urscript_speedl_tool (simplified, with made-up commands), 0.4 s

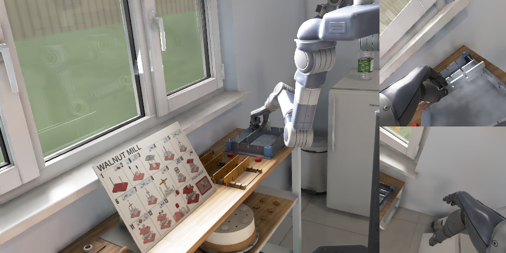R 580 284 1881, 0 100 0, -65 0 76, 96, tips 15 -12 123, 21 106 124, 4 106 125, -13 107 122, -28 104 102. L 267 626 1663, -7 99 7, 79 10 -60, 0, tips 15 -41 124, 23 -55 125, 6 -54 125, -10 -43 56, -22 -42 51. Base. Camera 706, -3 33 94, 99 10 0

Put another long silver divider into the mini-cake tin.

right: speedl(in_tool([0.000, 0.000, 0.000, 0.00, 0.00, 0.00]), a=5)
right: rq_move(0)
right: set_thumb([0.000, 0.000, 0.000])
right: set_index([0.000, 0.000, 0.000])
right: set_middle([0.000, 0.000, 0.000])
right: set_ring([0.000, 0.000, 0.000])
right: set_little([0.000, 0.000, 0.000])
left: speedl(in_tool([-0.001, 0.006, 0.044, 0.00, 0.00, 0.00]), a=5)
left: rq_move(255)
left: set_thumb([0.000, 0.000, 0.000])
left: set_index([0.000, 0.000, 0.000])
left: set_middle([0.000, 0.000, 0.000])
left: set_ring([0.000, 0.000, 0.000])
left: set_little([0.000, 0.000, 0.000])
set_base([0.000, 0.000, 0.000])
